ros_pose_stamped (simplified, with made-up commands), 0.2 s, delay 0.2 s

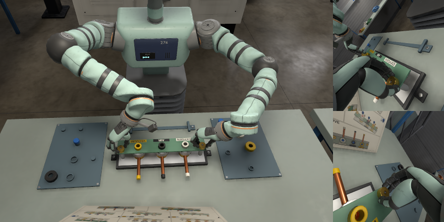R 549 -143 81, 0 0 -100, 44 -90 0, 18, tips 12 24 104, 21 55 106, 5 55 106. L 553 146 78, 0 -1 -100, 31 95 -1, 18, tips 15 -24 104, 20 -54 105, 4 -55 105. Base. Camera 989 -31 771, -65 7 -75, 7 100 2
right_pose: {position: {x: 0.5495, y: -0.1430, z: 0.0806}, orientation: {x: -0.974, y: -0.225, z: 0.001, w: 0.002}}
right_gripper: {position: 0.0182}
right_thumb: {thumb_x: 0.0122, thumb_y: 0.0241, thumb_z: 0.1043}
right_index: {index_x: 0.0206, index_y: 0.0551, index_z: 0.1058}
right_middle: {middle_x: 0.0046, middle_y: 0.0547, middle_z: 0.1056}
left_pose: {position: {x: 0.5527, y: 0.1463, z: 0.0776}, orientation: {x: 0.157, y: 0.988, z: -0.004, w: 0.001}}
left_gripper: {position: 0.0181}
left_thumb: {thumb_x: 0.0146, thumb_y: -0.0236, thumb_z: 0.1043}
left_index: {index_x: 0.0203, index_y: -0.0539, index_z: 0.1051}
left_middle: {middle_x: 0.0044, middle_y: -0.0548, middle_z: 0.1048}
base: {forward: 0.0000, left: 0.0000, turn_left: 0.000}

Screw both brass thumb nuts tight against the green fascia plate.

right_pose: {position: {x: 0.5506, y: -0.1415, z: 0.0809}, orientation: {x: -0.913, y: -0.409, z: 0.001, w: 0.002}}
right_gripper: {position: 0.0239}
right_thumb: {thumb_x: 0.0116, thumb_y: 0.0205, thumb_z: 0.1044}
right_index: {index_x: 0.0208, index_y: 0.0582, index_z: 0.1060}
right_middle: {middle_x: 0.0044, middle_y: 0.0580, middle_z: 0.1059}
left_pose: {position: {x: 0.5527, y: 0.1457, z: 0.0785}, orientation: {x: -0.038, y: 0.999, z: -0.002, w: -0.002}}
left_gripper: {position: 0.0243}
left_thumb: {thumb_x: 0.0143, thumb_y: -0.0202, thumb_z: 0.1046}
left_index: {index_x: 0.0204, index_y: -0.0576, index_z: 0.1052}
left_middle: {middle_x: 0.0044, middle_y: -0.0587, middle_z: 0.1049}
base: {forward: 0.0001, left: 0.0000, turn_left: 0.000}
